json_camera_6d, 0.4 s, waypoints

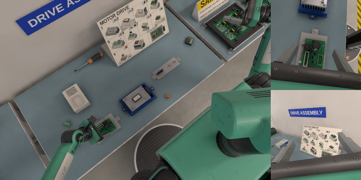R 402 -356 821, -94 -28 17, 32 -90 28, 110. L -163 186 973, 47 -7 88, 61 75 -26, 89. Base. Camera 1064, 1 -34 -94
{"right": {"position": [0.402, -0.356, 0.821], "rotation": [-0.075, -0.321, -0.944, 0.323, -0.904, 0.281], "gripper": 0.110}, "left": {"position": [-0.163, 0.186, 0.973], "rotation": [0.642, -0.659, -0.392, 0.608, 0.749, -0.263], "gripper": 0.089}, "base": [0.000, 0.000, 0.000]}

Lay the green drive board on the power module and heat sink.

{"right": {"position": [0.402, -0.357, 0.821], "rotation": [-0.075, -0.321, -0.944, 0.323, -0.904, 0.281], "gripper": 0.110}, "left": {"position": [-0.165, 0.207, 1.029], "rotation": [0.637, -0.668, -0.385, 0.615, 0.741, -0.270], "gripper": 0.089}, "base": [0.000, 0.000, 0.000]}
